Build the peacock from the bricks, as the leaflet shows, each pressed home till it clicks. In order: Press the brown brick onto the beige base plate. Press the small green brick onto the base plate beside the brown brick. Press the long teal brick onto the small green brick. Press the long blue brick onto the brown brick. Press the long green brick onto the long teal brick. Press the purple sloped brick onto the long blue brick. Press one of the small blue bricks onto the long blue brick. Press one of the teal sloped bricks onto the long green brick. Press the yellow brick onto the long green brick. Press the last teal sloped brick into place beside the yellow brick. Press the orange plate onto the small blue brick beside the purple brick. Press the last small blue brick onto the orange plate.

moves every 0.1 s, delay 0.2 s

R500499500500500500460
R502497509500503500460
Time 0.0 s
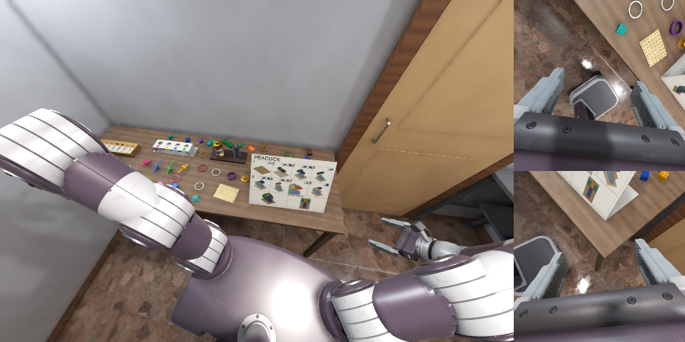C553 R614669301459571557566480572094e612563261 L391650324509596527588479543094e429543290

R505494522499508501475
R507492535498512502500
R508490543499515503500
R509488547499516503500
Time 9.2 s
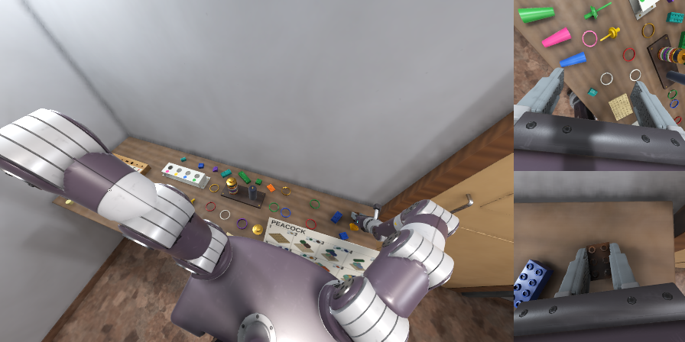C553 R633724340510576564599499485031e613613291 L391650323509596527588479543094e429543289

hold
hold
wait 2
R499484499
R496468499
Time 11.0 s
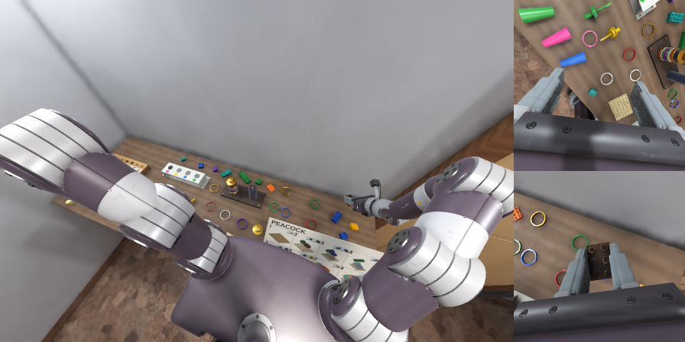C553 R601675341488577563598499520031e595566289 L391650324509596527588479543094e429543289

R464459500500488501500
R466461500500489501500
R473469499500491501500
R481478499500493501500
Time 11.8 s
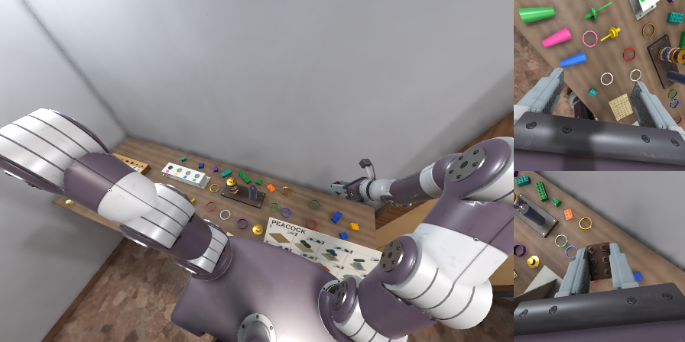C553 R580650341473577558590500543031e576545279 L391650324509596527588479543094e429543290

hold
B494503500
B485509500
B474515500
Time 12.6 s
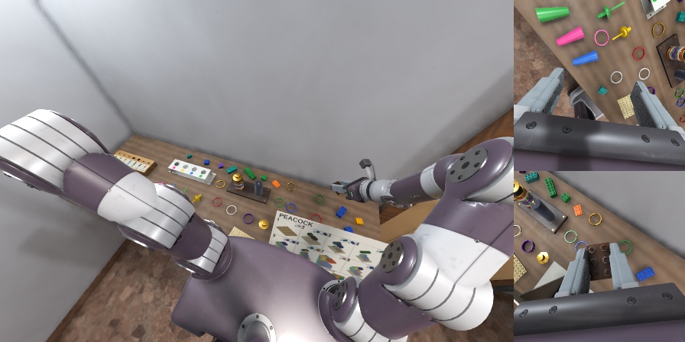C553 R579650340472577558590500543031e577545279 L390650322509596527588479543094e430543290

B444532500
B444532500
B447530500
B452527500
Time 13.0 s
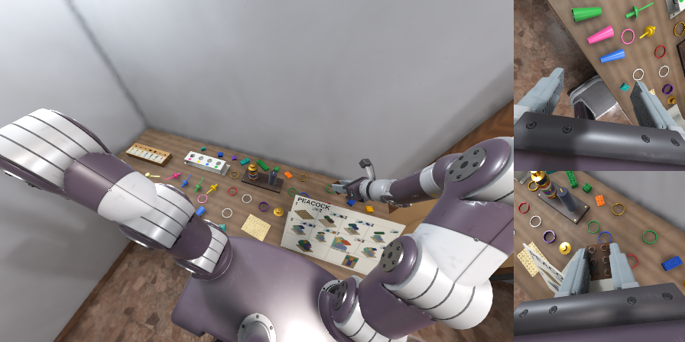C553 R579650341473577558590500543031e579545281 L391650323509596527588479543094e432543292

B458524500
B466519500
B476513500
B487507500
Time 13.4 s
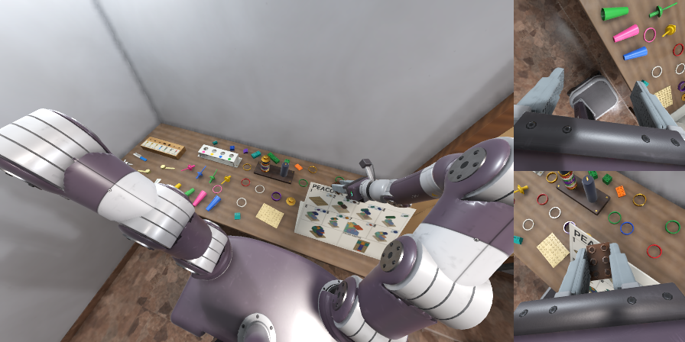C553 R580649342473577558590499543031e579545281 L392650324509596527588479543094e432543292

hold
hold
hold
hold
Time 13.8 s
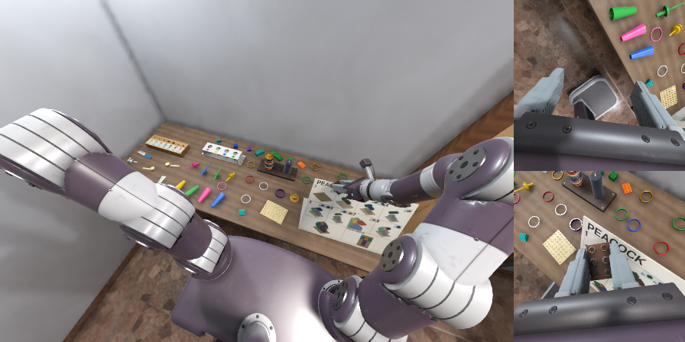C553 R580649342473577558590500543031e577545280 L392650324509596527588479543094e430543290

hold
hold
hold
hold
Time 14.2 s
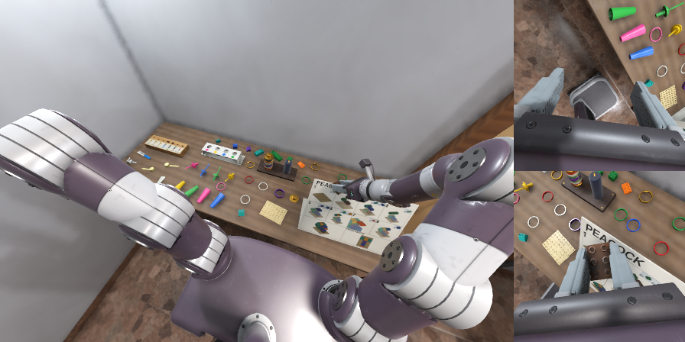C553 R579649341473577558590500543031e576545279 L391650324509596527588479543094e429543290

hold
R486500494500497500500
R469500489500494500500
R457501486500492500500
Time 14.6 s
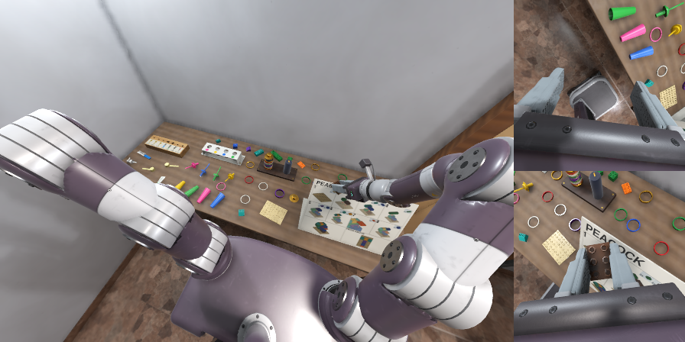C553 R579650341472577558590500544031e576545279 L391650323509596527588479543094e429543289

R452504485500490501500
R452513487500490501500
R455523491500490501500
R462533497500490501500
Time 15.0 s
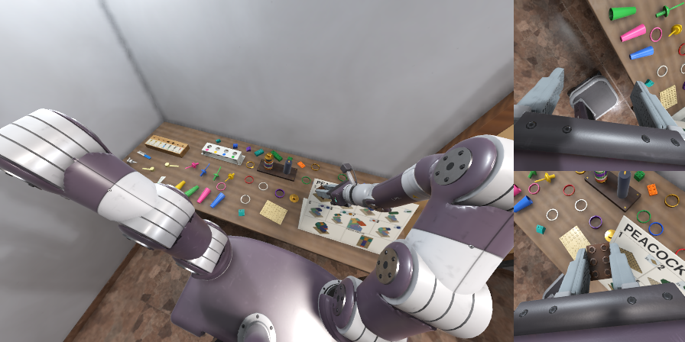C553 R560651336466577554584500554031e569543278 L391650324509596527588479543094e429543290

R469539501500490500500
R476544504501490500500
R480547506501490500500
R482548507500490501500
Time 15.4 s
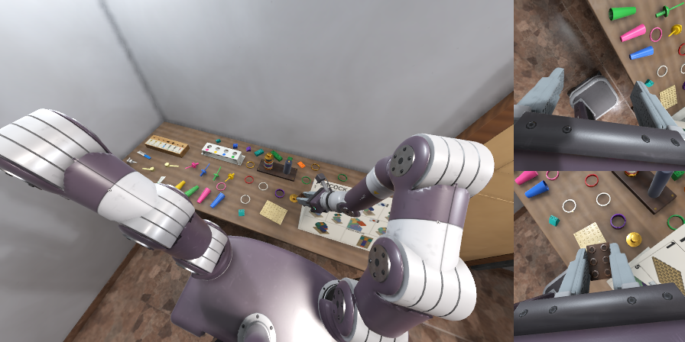C553 R544666335458577548575500566031e565552290 L391650324509596527588479543094e429543289

R483548507500490500500
R483548507501490500500
R483548507501490500500
R484548507500491500500
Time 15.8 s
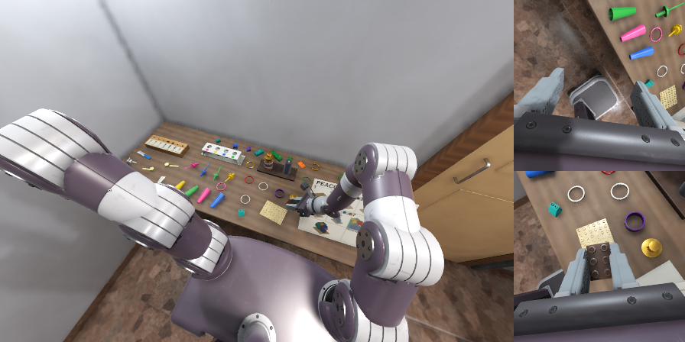C553 R536687339451577541564500577031e563571305 L391650323509596527588479543094e429543289

R484547506500491500500
R488537505501493500500
R492525503501495500500
R496512501
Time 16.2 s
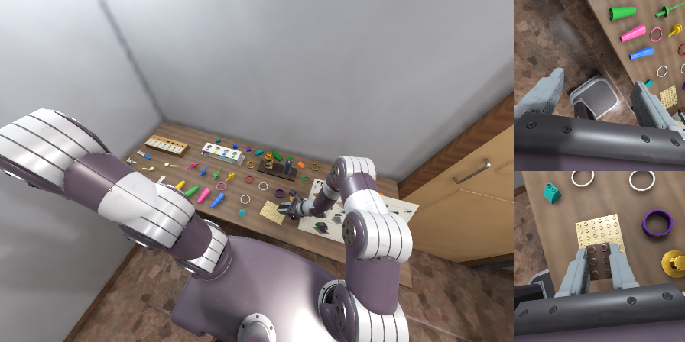C553 R528708342445577533552501585031e560592315 L391650323509596527588479543094e429543289

hold
hold
hold
R501500499
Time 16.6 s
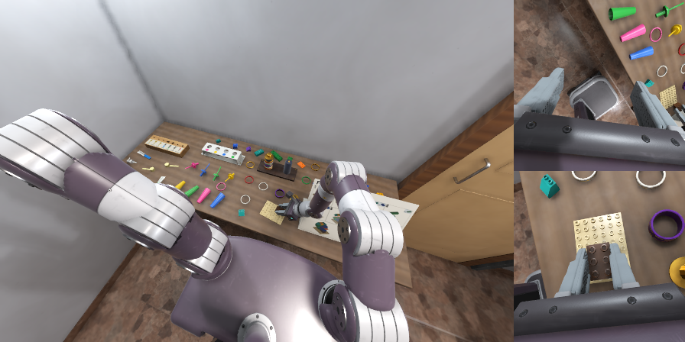C553 R527712343444577532550500587031e559599317 L391650323509596527588479543094e429543289

R499506500
R495516502
R494520502
R497515501
R500509500500501500500
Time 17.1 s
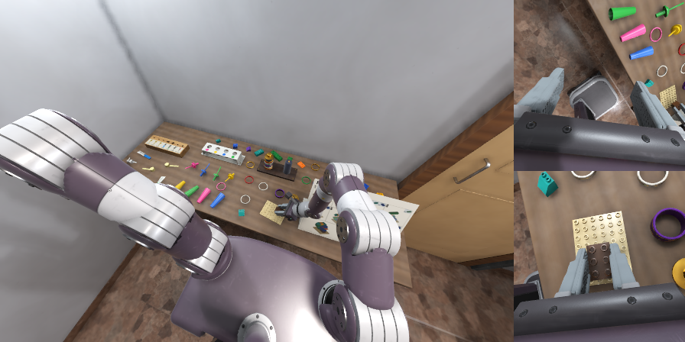C553 R526716343444577532550500587031e558603317 L391650323509596527588479543094e429543289

R501504499
R501502498
hold
hold
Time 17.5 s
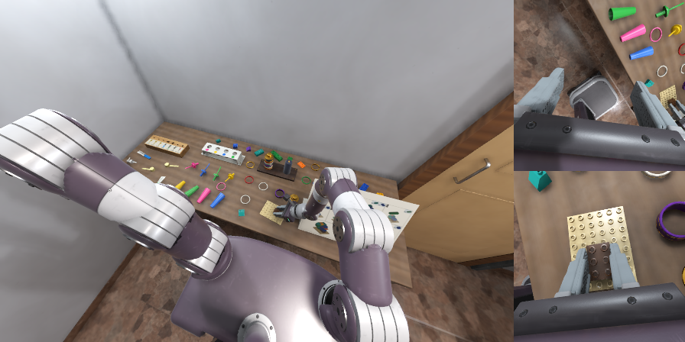C553 R525721344444577532550500586031e557607318 L391650323509596527588479543094e429543289

hold
R500499500
hold
R500500499
hold
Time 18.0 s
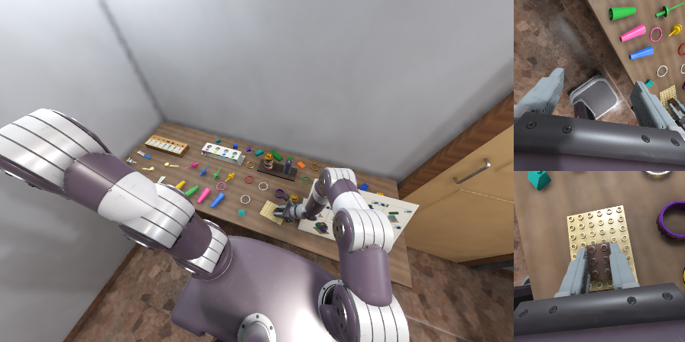C553 R525721344444577532550500586031e557608318 L391650323509596527588479543094e429543289

R500501499
R500503500
R500505500
R500508500
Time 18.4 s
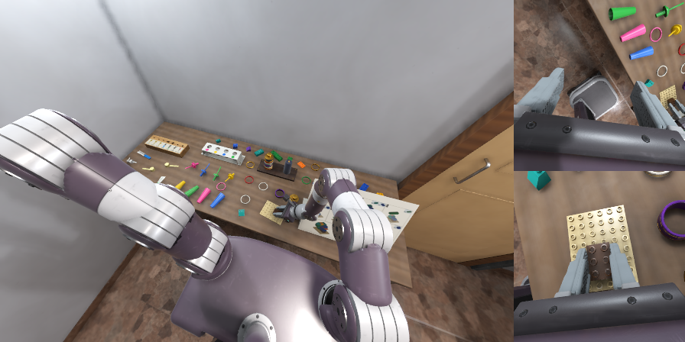C553 R524722344444577532550500586031e557608318 L391650323509596527588479543094e429543289

R500511500
R499514500
R499515500
R499516500
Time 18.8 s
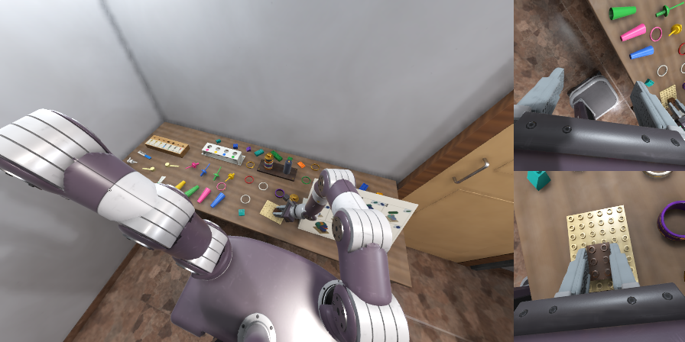C553 R525722345444576533550500586031e557609319 L391650324509596527588479543094e429543291

hold
hold
R500510500
R502504499
R502501499
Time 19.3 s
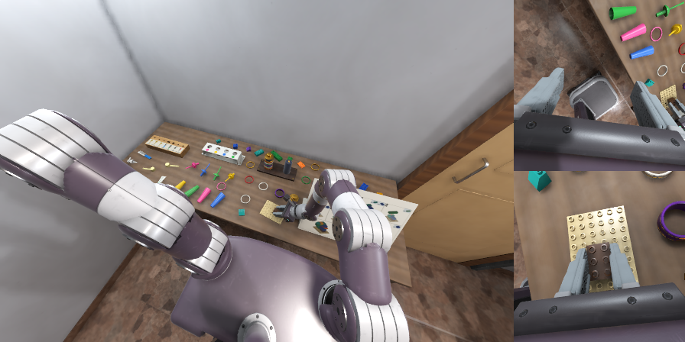C553 R525722346443575533550500586031e558610320 L391650324509596528588479543094e429543291

R502499499
hold
hold
hold
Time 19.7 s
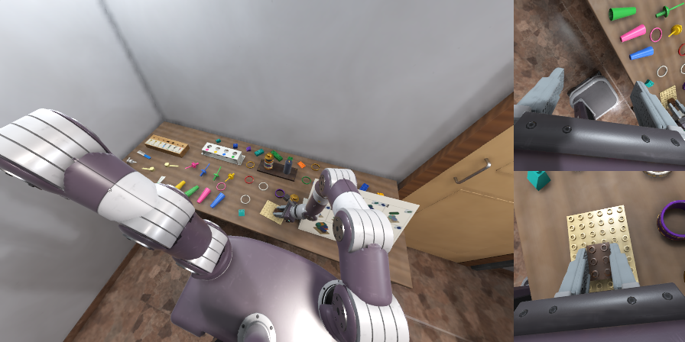C553 R525722344444576532550500586031e557608317 L391650323509596527588479543094e429543289

R500501499
R500505499
R500507499
R499510500
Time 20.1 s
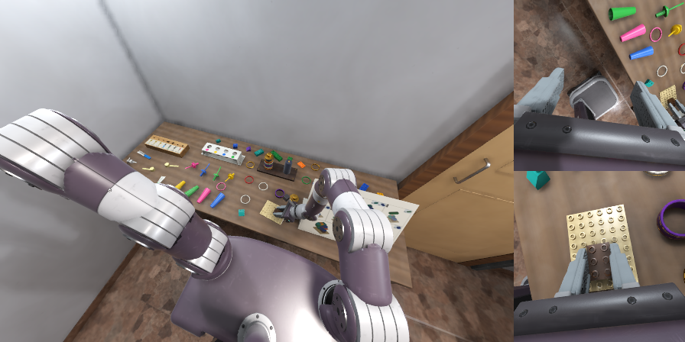C553 R525722344444577532550500586031e557609318 L391650323509596527588479543094e429543289

R499512500
R499511500
R499512500
hold
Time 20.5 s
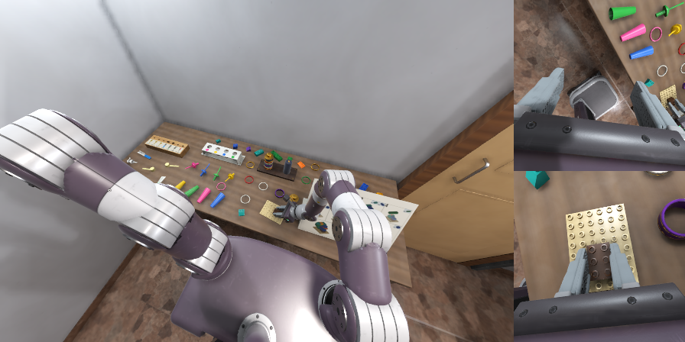C553 R525723345443575533550500586031e557611319 L391650324509596527588479543094e429543291

hold
R499508499
R500505499
R501503499
R501501498499500499513
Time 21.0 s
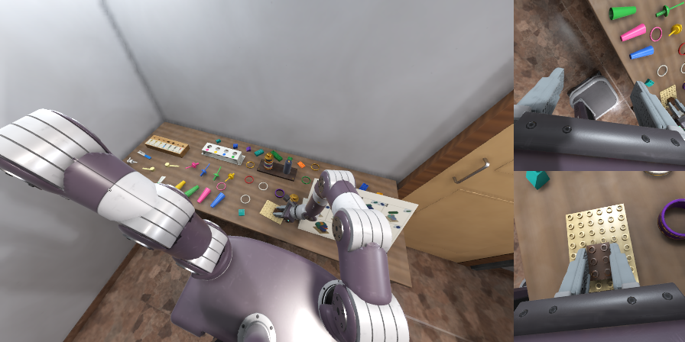C553 R525723345443575533550500586031e557611319 L391650324509596527588479543094e429543291

hold
hold
hold
R501498500
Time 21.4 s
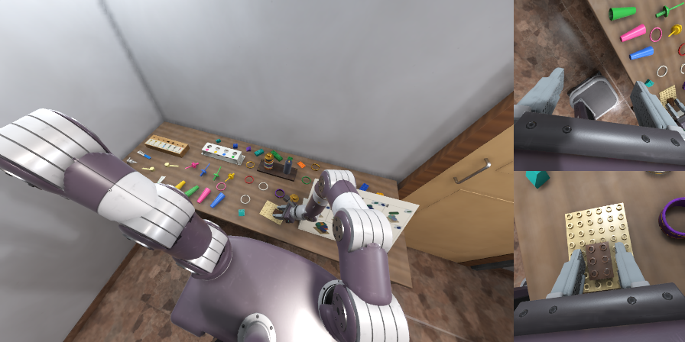C553 R525723344444576533550500586044e557610318 L391650323509596527588479543094e429543289

R501488499e499488503 Le500500500
R500477499
R500473499
R500474500
